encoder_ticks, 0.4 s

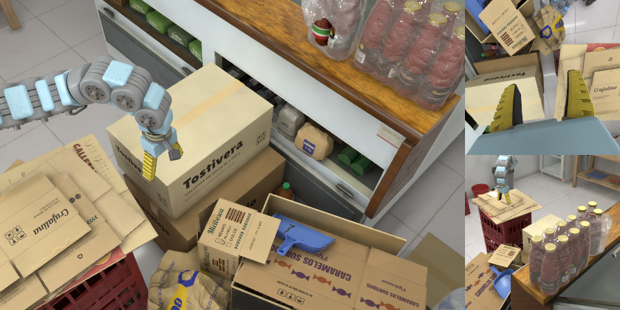R joints -7 13 -35 16 -55 -39 29, 525 415 990, 1 -1 -100, 10 -100 2, 82. Torso joints 357. Camera 1146 54 1957, -43 43 -80, 70 72 1
1970,2201,1652,2229,1424,1602,2375,82,357

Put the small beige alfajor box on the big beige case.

1888,2208,1702,2232,1463,1611,2216,69,358
